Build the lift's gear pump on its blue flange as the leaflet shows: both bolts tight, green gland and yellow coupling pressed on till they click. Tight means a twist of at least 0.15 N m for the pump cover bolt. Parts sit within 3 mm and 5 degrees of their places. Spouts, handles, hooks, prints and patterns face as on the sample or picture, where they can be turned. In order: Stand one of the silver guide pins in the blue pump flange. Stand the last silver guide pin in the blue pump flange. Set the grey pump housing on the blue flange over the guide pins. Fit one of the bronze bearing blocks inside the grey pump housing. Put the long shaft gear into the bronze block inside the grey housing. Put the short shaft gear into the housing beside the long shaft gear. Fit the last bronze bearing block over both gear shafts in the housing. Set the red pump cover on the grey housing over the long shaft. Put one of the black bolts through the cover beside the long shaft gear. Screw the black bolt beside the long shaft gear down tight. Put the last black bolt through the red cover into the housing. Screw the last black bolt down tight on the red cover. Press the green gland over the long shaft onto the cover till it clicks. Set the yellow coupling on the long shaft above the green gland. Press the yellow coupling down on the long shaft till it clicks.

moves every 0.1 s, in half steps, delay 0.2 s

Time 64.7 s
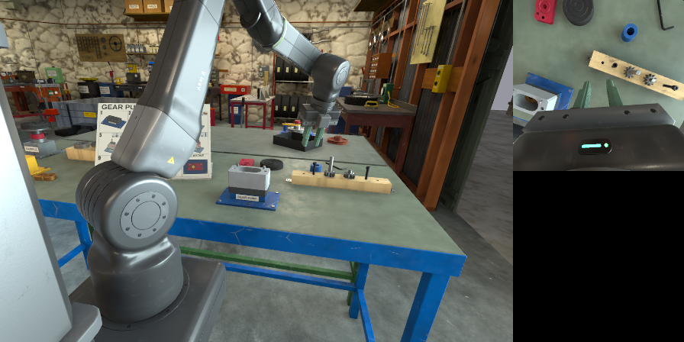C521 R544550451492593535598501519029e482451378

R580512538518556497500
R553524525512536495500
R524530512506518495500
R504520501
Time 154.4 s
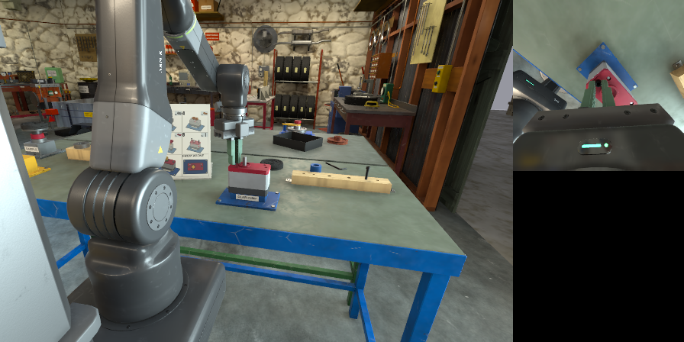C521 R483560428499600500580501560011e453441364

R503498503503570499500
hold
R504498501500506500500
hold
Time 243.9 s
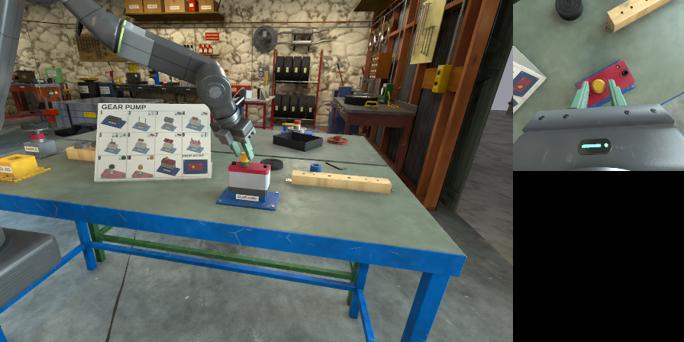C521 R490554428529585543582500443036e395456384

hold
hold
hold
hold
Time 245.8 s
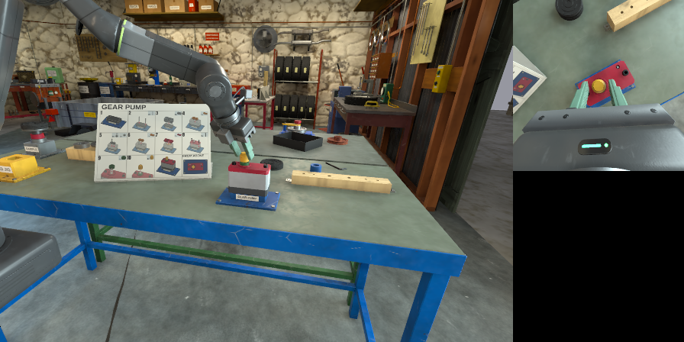C521 R490554428529586543582500443038e395456384

R491418491500500500518
R486414482
R483422477500500500508
R484442479
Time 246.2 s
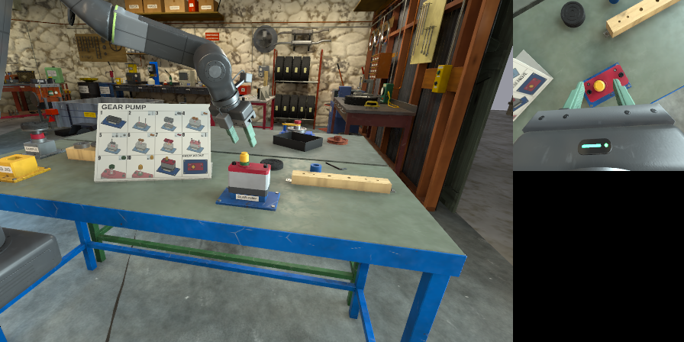C521 R490541427529586543582500443062e390452381

R487460484
R494480492
hold
R497500499
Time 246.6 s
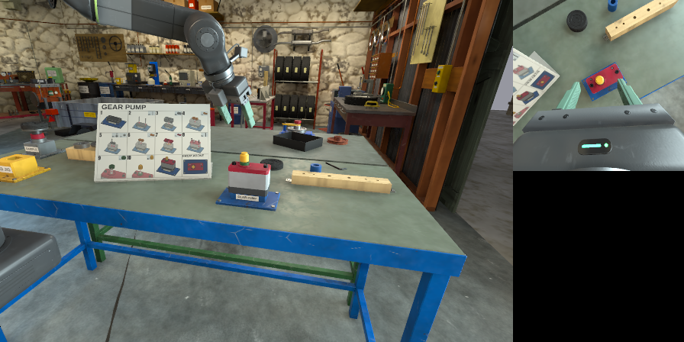C521 R487529423529586543582500443070e383448377

hold
hold
hold
hold
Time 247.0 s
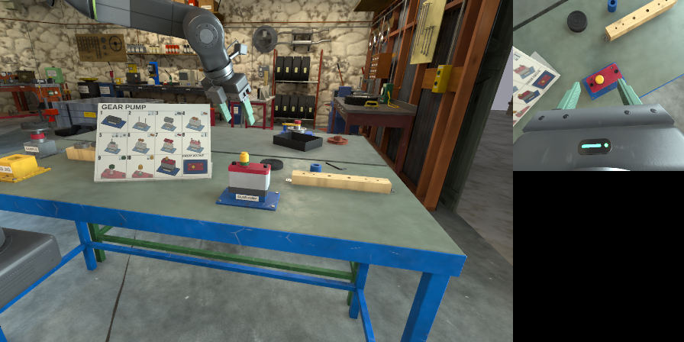C521 R487528423529586543582500443070e383448377

hold
hold
hold
hold
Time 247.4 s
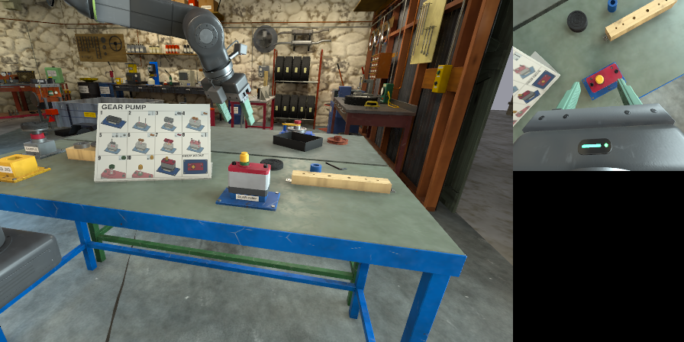C521 R487528423529586543582500443070e383448377

hold
hold
hold
hold
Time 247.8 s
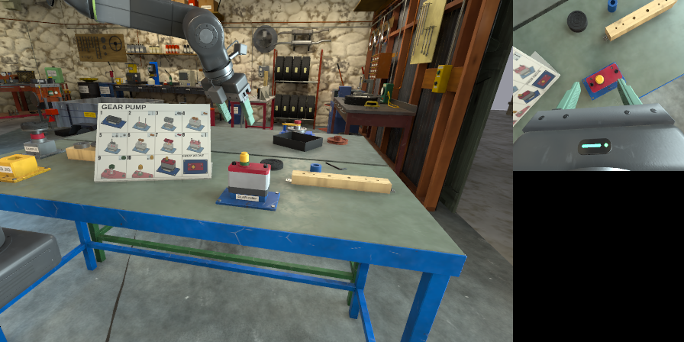C521 R487528423529586543582500443070e383448377

done
